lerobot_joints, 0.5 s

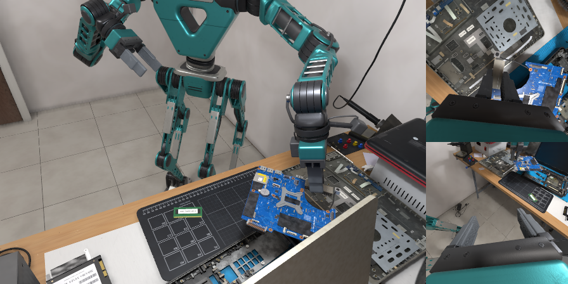R joints 39 26 -30 121 -104 83 -37, 403 -9 963, 13 79 -60, 96 4 26, 85. L joints 69 47 -61 56 -128 90 93, 573 492 845, 8 31 -95, 100 -3 8, 22. Torso joints 135. Camera 1094 399 1319, -75 -23 -62, -31 95 4
{"right_j1.pos": 38.8, "right_j2.pos": 25.9, "right_j3.pos": -29.9, "right_j4.pos": 120.8, "right_j5.pos": -104.5, "right_j6.pos": 82.7, "right_j7.pos": -37.0, "right_grip.pos": 90, "left_j1.pos": 69.2, "left_j2.pos": 46.5, "left_j3.pos": -60.6, "left_j4.pos": 55.7, "left_j5.pos": -127.8, "left_j6.pos": 89.8, "left_j7.pos": 93.3, "left_grip.pos": 23, "t1.pos": 134.6}

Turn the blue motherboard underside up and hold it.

{"right_j1.pos": 33.2, "right_j2.pos": 22.4, "right_j3.pos": -26.2, "right_j4.pos": 114.4, "right_j5.pos": -102.4, "right_j6.pos": 75.6, "right_j7.pos": -30.0, "right_grip.pos": 80, "left_j1.pos": 71.3, "left_j2.pos": 44.5, "left_j3.pos": -61.9, "left_j4.pos": 65.7, "left_j5.pos": -127.4, "left_j6.pos": 94.4, "left_j7.pos": 90.6, "left_grip.pos": 0, "t1.pos": 134.7}
